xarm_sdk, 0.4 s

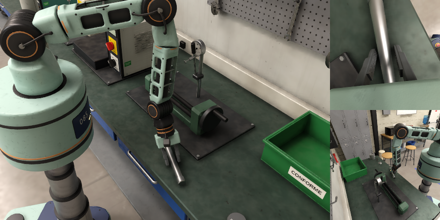R 488 12 -7, 29 -37 -89, -90 -42 -12, 36. Camera 577 -790 919, -12 77 -63, 99 15 0
arm.set_servo_cartesian([488.1, 12.4, -6.6, -172.1, -26.7, -68.8])
arm.set_gripper_position(380)

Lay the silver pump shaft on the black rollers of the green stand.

arm.set_servo_cartesian([487.8, 12.3, -7.3, -172.1, -26.6, -68.8])
arm.set_gripper_position(21)
